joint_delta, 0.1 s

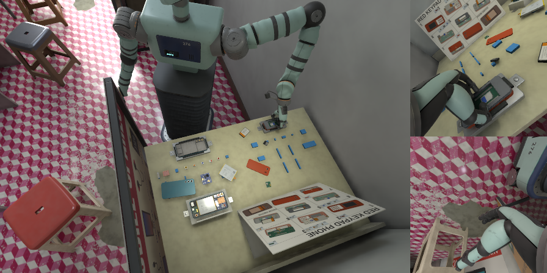R joints -11 18 7 38 -36 29 -106, 185 -491 469, 81 -51 -27, 3 50 -87, 81, tips 13 -10 103, 18 89 104, 3 90 105. L joints 72 132 -128 129 -20 -19 142, 229 518 845, 6 -12 -99, -89 -46 0, 15, tips 14 -19 90, 14 -59 91, 5 -36 62. Torso joints 229. Base. Camera 800 199 1759, -42 -2 -91, -17 98 6

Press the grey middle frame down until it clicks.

R499500500502500499501500 L519492476493489492510499t500500499i500499500m500499500 B500500500
